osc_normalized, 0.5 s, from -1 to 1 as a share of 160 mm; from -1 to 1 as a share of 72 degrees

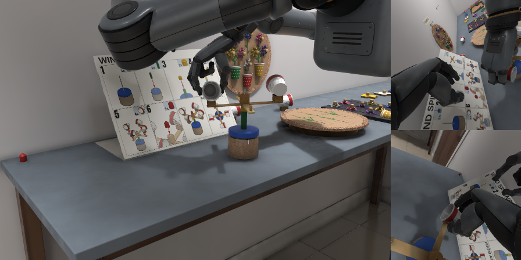R 423 153 187, -1 -6 -100, 57 82 -5, 36, tips 17 21 123, 26 74 125, 6 73 124, -13 42 59. L 540 220 290, 1 0 -100, -44 90 0, 33, tips 17 -22 123, 26 -72 124, 6 -72 124, -13 -41 67. Base. Camera -357 727 360, 80 -54 -28, -56 -83 -1

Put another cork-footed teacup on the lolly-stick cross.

[0.000, 0.000, 0.000, 0.000, 0.000, 0.000, 0.02, -0.002, -0.069, 0.003, 0.004, 0.056, 0.002, 0.000, 0.050, 0.002, 0.000, -0.003, 0.012, 0.000, 0.000, 0.000, 0.000, 0.000, 0.000, 0.31, 0.000, 0.000, 0.000, 0.000, 0.000, 0.000, 0.000, 0.000, 0.000, 0.000, 0.000, 0.000, 0.000, 0.000, 0.000]
